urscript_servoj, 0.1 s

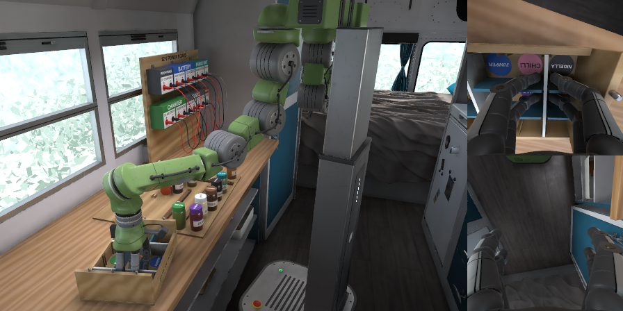R joints 80 -18 78 56 112 157 30, 150 -593 170, 0 0 -100, 100 2 0, 126, tips 18 -74 147, 18 74 147, -18 74 147, -18 -74 147. L joints 75 14 42 40 141 118 3, 216 686 47, 0 0 -100, -46 89 0, 13, tips 18 14 146, 18 -15 146, -18 -15 147, -18 14 146. Torso joints 706. Base. Camera -350 1139 634, 48 -79 -37, -85 -52 0
servoj([1.3979, -0.3079, 1.3632, 0.9708, 1.9501, 2.7477, 0.5293]) # right
rq_move(0) # right
set_thumb([0.018, -0.074, 0.147]) # right
set_index([0.018, 0.074, 0.147]) # right
set_middle([-0.018, 0.074, 0.147]) # right
set_ring([-0.018, -0.074, 0.147]) # right
servoj([1.3018, 0.2383, 0.7363, 0.6971, 2.4544, 2.0550, 0.0516]) # left
rq_move(228) # left
set_thumb([0.018, 0.014, 0.146]) # left
set_index([0.018, -0.015, 0.146]) # left
set_middle([-0.018, -0.015, 0.147]) # left
set_ring([-0.018, 0.014, 0.146]) # left
set_torso([0.706])
set_base([0.000, 0.000, 0.0000])

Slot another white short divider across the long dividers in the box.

servoj([1.3015, 0.2324, 0.7515, 0.6997, 2.4455, 2.0705, 0.0429]) # left
rq_move(223) # left
set_thumb([0.018, 0.016, 0.146]) # left
set_index([0.018, -0.016, 0.146]) # left
set_middle([-0.018, -0.016, 0.147]) # left
set_ring([-0.018, 0.016, 0.146]) # left
